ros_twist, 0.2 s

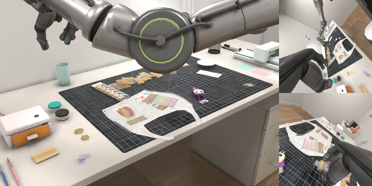R 532 -532 97, 0 0 -100, 65 76 0, 28, tips 18 29 148, 28 74 149, 8 75 149, -12 51 67, -26 50 61. L 789 105 416, 34 -30 -89, 53 84 -8, 43, tips 18 -25 148, 28 -86 149, 7 -86 149, -12 -48 79, -26 -46 71. Camera 456 776 611, 15 -88 -44, -99 -16 -2

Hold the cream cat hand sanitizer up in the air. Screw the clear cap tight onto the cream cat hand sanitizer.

right_twist: {linear: {x: -0.059, y: 0.040, z: -0.147}, angular: {x: -0.01, y: 0.01, z: 0.04}}
right_gripper: {position: 0.013}
right_thumb: {thumb_x: 0.000, thumb_y: 0.000, thumb_z: 0.000}
right_index: {index_x: 0.000, index_y: 0.000, index_z: 0.000}
right_middle: {middle_x: 0.000, middle_y: 0.000, middle_z: 0.000}
right_ring: {ring_x: 0.000, ring_y: 0.000, ring_z: 0.000}
right_little: {little_x: 0.000, little_y: 0.000, little_z: 0.000}
left_twist: {linear: {x: 0.000, y: 0.000, z: 0.000}, angular: {x: 0.00, y: 0.00, z: 0.00}}
left_gripper: {position: 0.043}
left_thumb: {thumb_x: 0.000, thumb_y: 0.000, thumb_z: 0.000}
left_index: {index_x: 0.000, index_y: 0.000, index_z: 0.000}
left_middle: {middle_x: 0.000, middle_y: 0.000, middle_z: 0.000}
left_ring: {ring_x: 0.000, ring_y: 0.000, ring_z: 0.000}
left_little: {little_x: 0.000, little_y: 0.000, little_z: 0.000}
